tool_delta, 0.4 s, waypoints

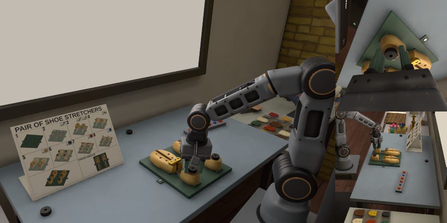R 114 524 749, -3 100 2, -100 -2 -6, 38. Base. Camera 600, 2 40 92, 100 -5 0

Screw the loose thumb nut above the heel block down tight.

R500500500500500393480 B500500500
